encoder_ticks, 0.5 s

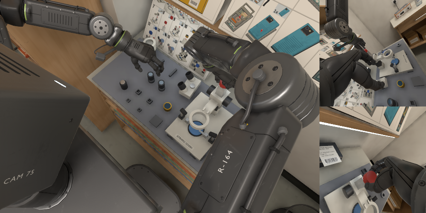R joints 109 -6 -133 79 95 -80 144, 545 -21 251, 4 1 -100, 43 -90 1, 29, tips 13 18 104, 20 59 105, 5 59 105, -8 35 47, -18 35 43. L joints 103 79 -123 126 116 -26 -45, 404 189 269, 9 -24 -97, -37 89 -26, 59, tips 13 -3 104, 20 -75 106, 5 -75 105, -8 -34 55, -17 -33 50. Torso joints 847. Base. Camera 144 -141 883, 28 32 -91, 68 -73 -5
3291,1975,535,2949,3124,1136,3685,29,13,18,104,20,59,105,5,59,105,-8,35,47,-18,35,43,3224,2947,643,3483,3368,1747,1531,59,13,-3,104,20,-75,106,5,-75,105,-8,-34,55,-17,-33,50,847,0,0,2048

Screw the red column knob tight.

3303,2054,561,3083,2948,1214,3578,32,13,17,104,20,60,105,5,62,106,-8,35,48,-18,35,43,3222,2945,642,3483,3367,1750,1531,59,13,-2,104,20,-75,106,5,-76,105,-8,-34,55,-18,-33,49,848,0,0,2048
